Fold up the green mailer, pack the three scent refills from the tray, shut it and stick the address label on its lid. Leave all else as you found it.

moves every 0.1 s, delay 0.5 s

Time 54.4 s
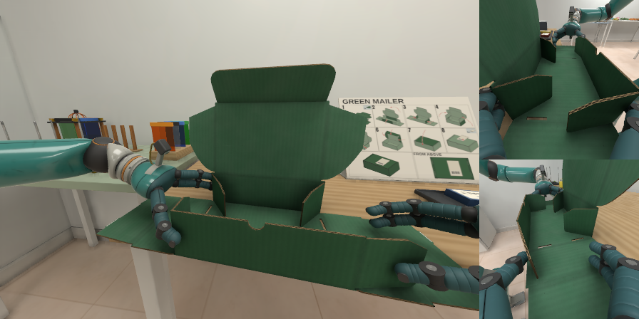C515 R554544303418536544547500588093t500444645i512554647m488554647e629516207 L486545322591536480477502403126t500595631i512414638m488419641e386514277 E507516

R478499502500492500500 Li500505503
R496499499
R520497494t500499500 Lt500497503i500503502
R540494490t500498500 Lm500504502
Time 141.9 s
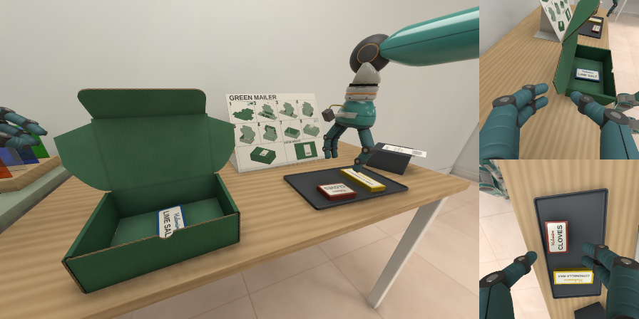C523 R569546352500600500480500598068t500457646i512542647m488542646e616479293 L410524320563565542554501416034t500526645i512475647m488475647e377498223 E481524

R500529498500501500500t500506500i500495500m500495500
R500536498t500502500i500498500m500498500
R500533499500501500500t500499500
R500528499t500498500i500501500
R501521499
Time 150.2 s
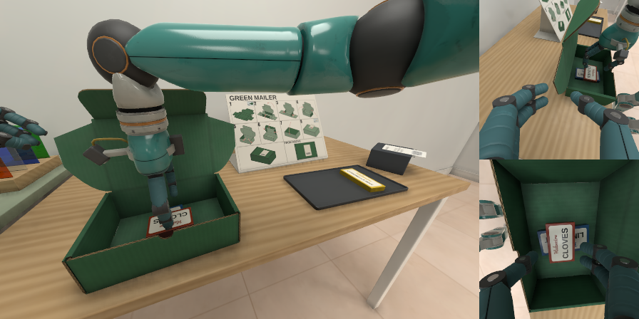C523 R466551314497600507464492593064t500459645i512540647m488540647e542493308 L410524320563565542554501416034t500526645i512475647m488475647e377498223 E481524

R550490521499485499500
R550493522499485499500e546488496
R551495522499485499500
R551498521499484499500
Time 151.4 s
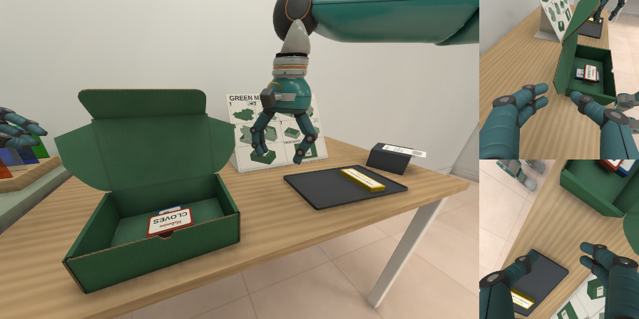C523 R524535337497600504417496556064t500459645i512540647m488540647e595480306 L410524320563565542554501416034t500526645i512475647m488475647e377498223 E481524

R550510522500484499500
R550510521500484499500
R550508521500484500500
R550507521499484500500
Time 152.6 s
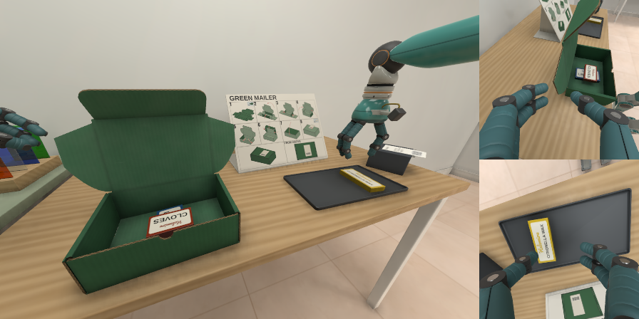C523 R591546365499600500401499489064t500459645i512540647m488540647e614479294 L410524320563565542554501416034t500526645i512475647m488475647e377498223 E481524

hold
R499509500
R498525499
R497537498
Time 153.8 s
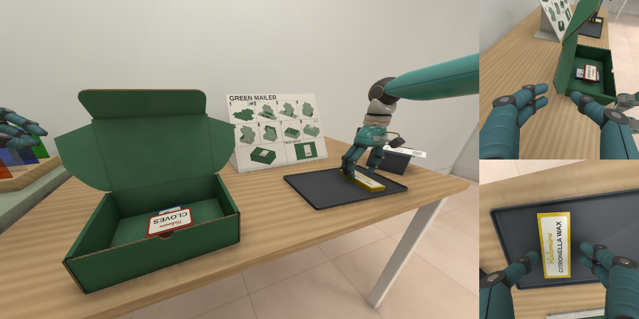C523 R597565368500600500402500481064t500459645i512540647m488540647e611488296 L410524320563565541554501416034t500526645i512475647m488475647e377498223 E481524

R501503500
R501502500t500505500i500495500m500495500
Rt500505500
R501501500
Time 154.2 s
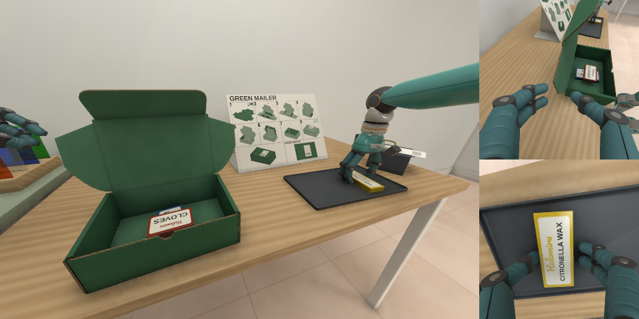C523 R597569368499600500402499482058t500462645i512538646m488538646e609491297 L410524320563565542554501416034t500526645i512475647m488475647e378498223 E481524

Rt500505500i500495500m500495500
Rt500505500i500495500
Rt500505500m500496500
Rt500501500i500499500m500500501
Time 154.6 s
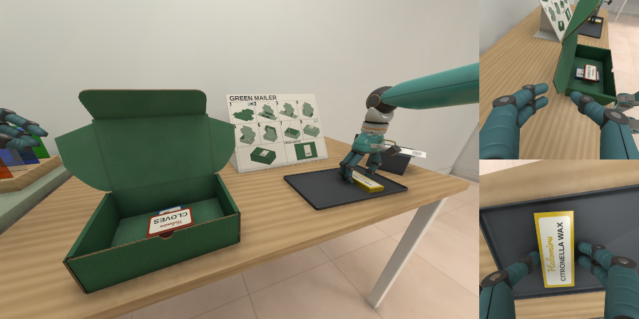C523 R597569368499600500402499482055t500464645i512536646m488537646e609491296 L410524320563565541554501416034t500526645i512475647m488475647e378498223 E481524

Rt500504499i500497500m500497500
Rt500508498i500494499m500495499
Rt500509498i500493499m500494499
Rt500509498i500492499m500493499
hold
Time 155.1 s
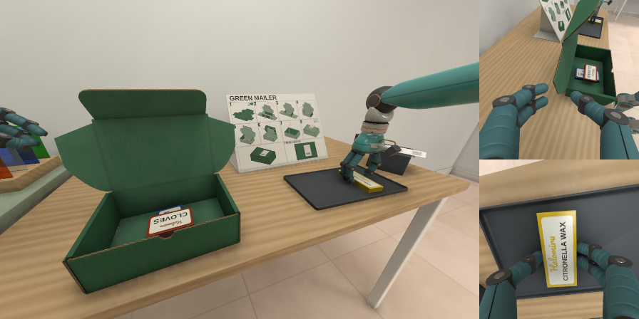C523 R597569368499600500402499482047t500469645i512532646m488533646e609491296 L410524320563565542554501416034t500526645i512475647m488475647e377498223 E481524

hold
R500496500m500493499
R500491499
R500483500
R501477500
R500474500
R496475498500499500500
R480482492500492500500
R464489484500485500500
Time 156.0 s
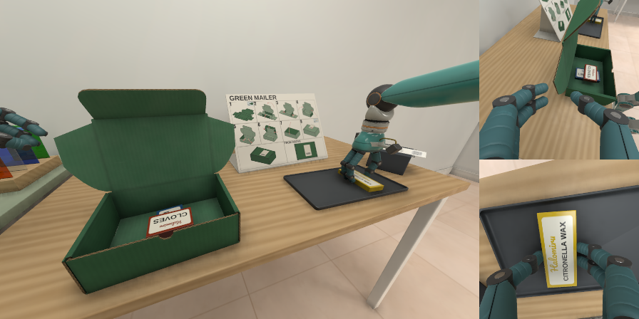C523 R597567368500600500402500482045t500470645i512532647m488532646e610490296 L410524320563565541554501416034t500526645i512475647m488475647e377498223 E481524

R456492480501483500500
R454490480501483500500
R454489480500482500500e497493503
R455488480500482499500
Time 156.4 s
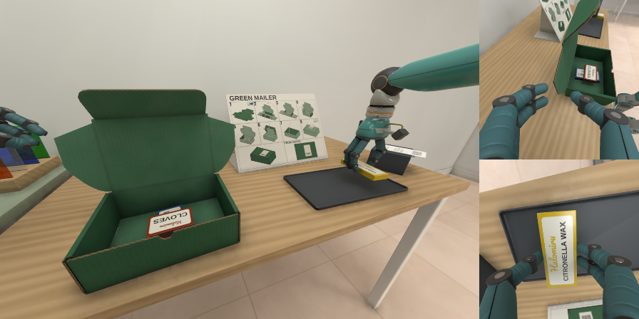C523 R597557367500600500402500482045t500470645i512532647m488532646e612485295 L410524320563565542554501416034t500526645i512475647m488475647e377498223 E481524

R455487480500482499500
R454487480500482500500
R455486480500483500500
R455486480500483500500
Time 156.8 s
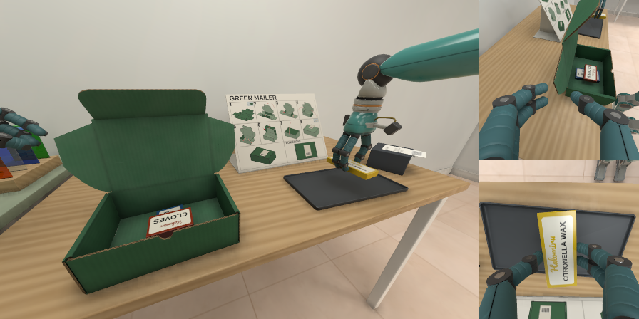C523 R579552360500600502409501459045t500470645i512532647m488532646e615483294 L410524320563565542554501416034t500526645i512475647m488475647e377498223 E481524

R455486481500482500500
R454486481500482500500
R454487480500483500500
R454488480501482500500
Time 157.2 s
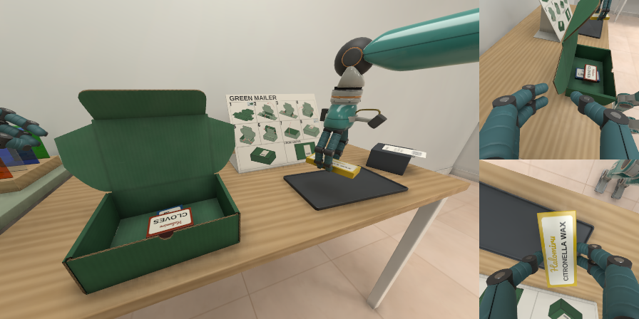C523 R559547351501600503424503435045t500470645i512532647m488532646e611481297 L410524320563565541554501416034t500526645i512475647m488475647e377498223 E481524

R455489480501482500500e471498514
R455490480500483500500
R454492481500483500500
R454494481500482500500
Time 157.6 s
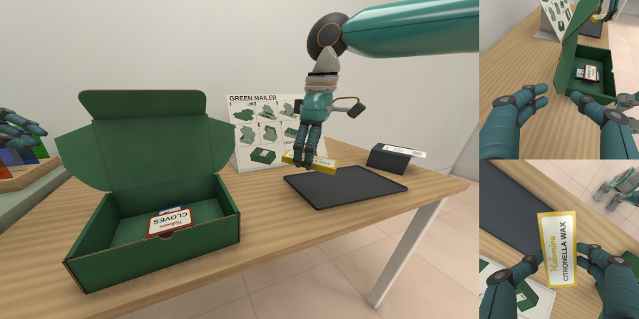C523 R539540342501600504444503417045t500470645i512532647m488532646e603482302 L410524320563565541554501416034t500526645i512475647m488475647e377498223 E481524

R455497480501482500500
R455499480501482500500
R454502480500482500500
R454504480500482500500
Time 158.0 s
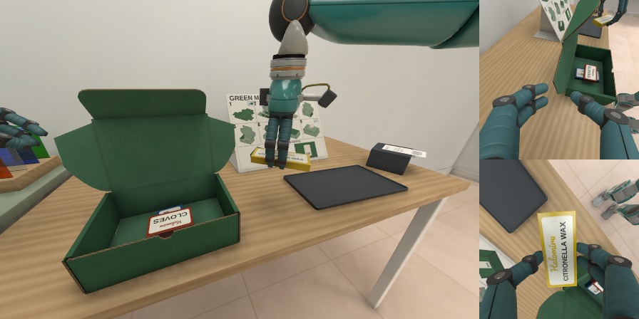C523 R518535333500600505468505405045t500470645i512532647m488532646e590482308 L410524320563565541554501416034t500526645i512475647m488475647e377498223 E481524

R455508480501483500500
R455511480501483500500
R455514481501483500500
R459516482501484500500
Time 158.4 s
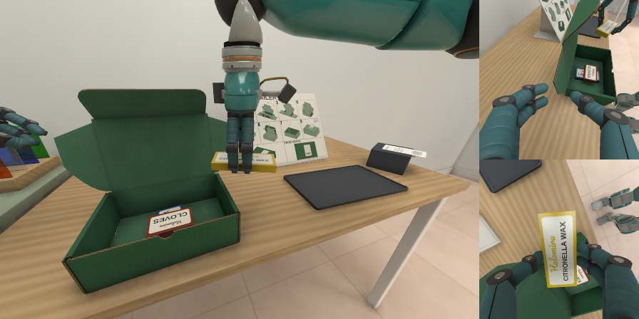C523 R498534325499600506495506400045t500470645i512532647m488532646e573483312 L410524320563565541554501416034t500526645i512475647m488475647e377498223 E481524

R475511489500490500500
hold
R500500500
hold
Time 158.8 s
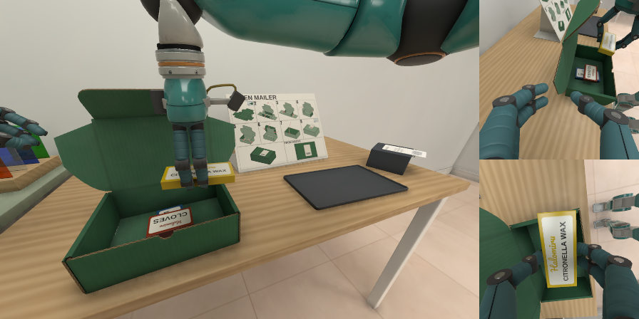C523 R478537316498600507521507403045t500470645i512532647m488532646e554485312 L410524320563565541554501416034t500526645i512475647m488475647e377498223 E481524

R500502500
R498513504
R497525509
R496530512
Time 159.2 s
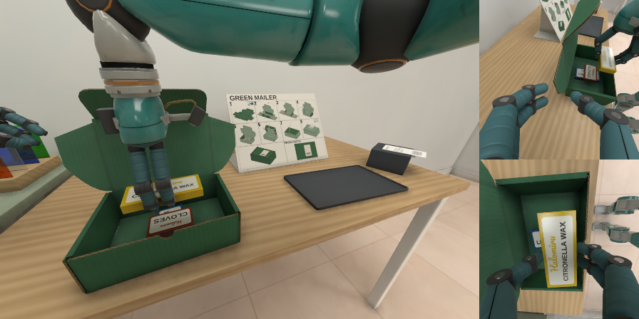C523 R467541311498600507536507407045t500470645i512532647m488532646e543487310 L410524320563565541554501416034t500526645i512475647m488475647e377498223 E481524

R495529511
R497525506
R500519502
R500513500
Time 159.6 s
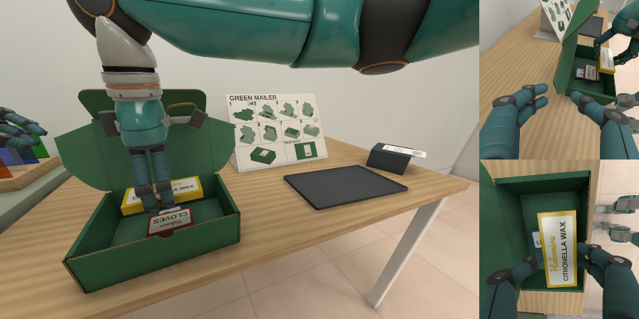C523 R466544312497600507536507407045t500470645i512532647m488532646e543488310 L410524320563565542554501416034t500526645i512475647m488475647e377498223 E481524

R500508500t500506499i500494499m500495500
R500504500t500502500i500498500m500498500
Rt500499500i500501500m500501500
Rt500498500i500502500m500502500
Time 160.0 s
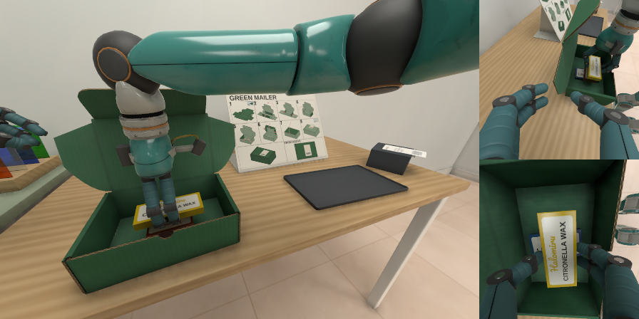C523 R465556316497600506536507407045t500470645i512532647m488532646e541494308 L410524320563565541554501416034t500526645i512475647m488475647e377498223 E481524

Rt500497500i500504500m500504500
Rt500496500i500505500m500505500
Rt500494500i500504500m500504500
Rt500496500m500501500
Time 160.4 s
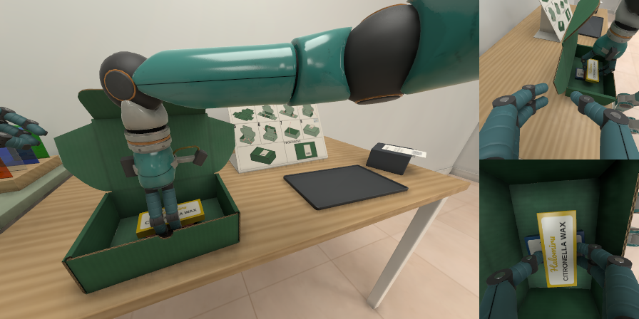C523 R465560316497600507536507407046t500469646i512532647m488532646e541496307 L410524320563565542554501416034t500526645i512475647m488475647e377498223 E481524

hold
hold
hold
hold
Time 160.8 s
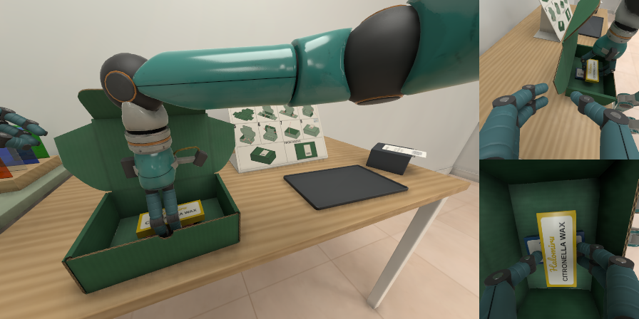C523 R465560316497600507536507407053t500466646i512535647m488536646e541496307 L410524320563565541554501416034t500526645i512475647m488475647e377498223 E481524

R500495500e500493501
R500487499
R502470493
R508458487500502500500t500504500i500496500m500496500
R522458495497512502500t500512500i500488500m500488500
R535467506493523505500t500508500i500492500m500492500
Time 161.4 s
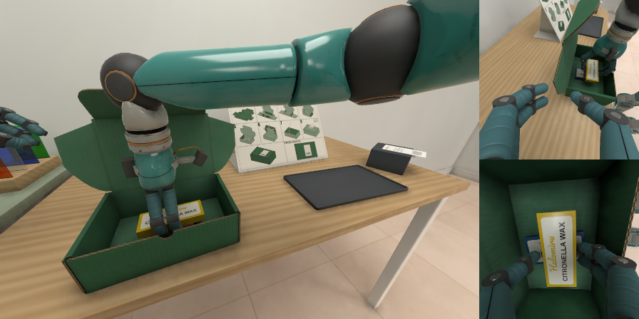C523 R465560316497600507536507407058t500462646i512537647m488537646e541496307 L410524320563565541554501416034t500526645i512475647m488475647e377498223 E481524

R540474513490529505500t500504499i500497500m500497500
R538476515490530505500t500503500i500497500m500498500
R535479516490530504500t500503500i500498500
R533482517490530504500t500506499i500495499m500496499
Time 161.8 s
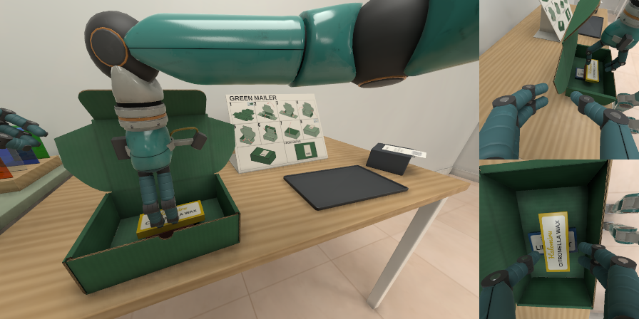C523 R466549313497600507535508407057t500462646i512537647m488536646e543490309 L410524320563565541554501416034t500526645i512475647m488475647e378498223 E481524

R530484519490530503500t500501500i500499500m500499500
R528487520489530503500t500504499i500497499m500497499
R526489520489530503500t500499500i500499500m500499500
R524492520488529503500t500502500i500498500
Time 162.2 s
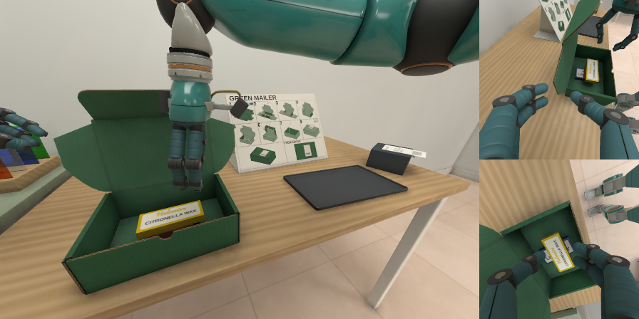C523 R482536317490599497496496400041t500471645i512529647m488529646e562487312 L410524320563565541554501416034t500526645i512475647m488475647e377498223 E481524

R521493521488529502500t500498501i500500501m500499501
R518495522488529501500e516496497
R516496521488529501500
R514498521487529502500
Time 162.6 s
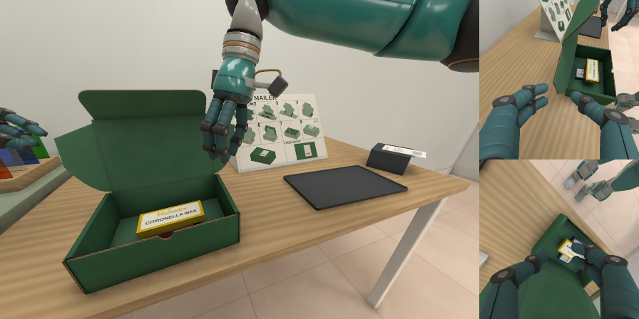C523 R495528325481597488453480414034t500475645i512526646m488526646e577486311 L410524320563565542554501416034t500526645i512475647m488475647e377498223 E481524

R512498521486529502500
R510500520486528501500
R508501519486528501500
R505501518486528501500
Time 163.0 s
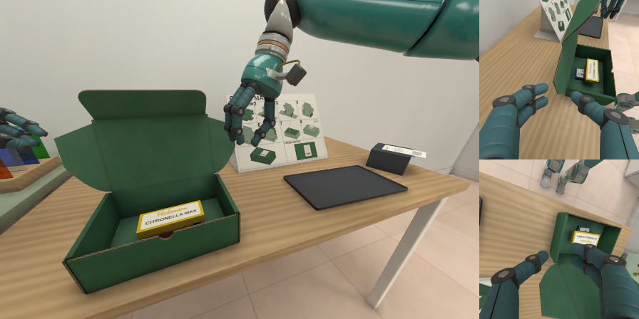C523 R505525334470593481422464448034t500474646i512525647m488525647e586486309 L410524320563565542554501416034t500526645i512475647m488475647e377498223 E481524

R503501517485528501500
R502502516484527501500
R500502515484527501500
R497501513484527501500
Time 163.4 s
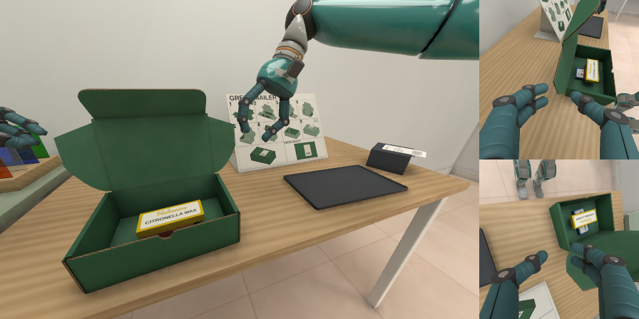C523 R510524343458588477410456494034t500474646i512525647m488525647e590486308 L410524320563565542554501416034t500526645i512475647m488475647e377498223 E481524

R495500510483527502500e502501498
R494500508483527502500
R493499506482526502500
R490500503481526502500
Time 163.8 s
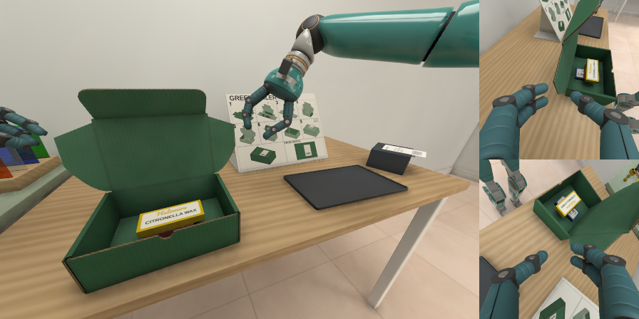C523 R512524351447581477419459541034t500474646i512525647m488525647e590488307 L410524320563565542554501416034t500526645i512475647m488475647e377498223 E481524

R488497501482526503500
R488495498483524503500
R492497498489514502500
R497498499496505501500
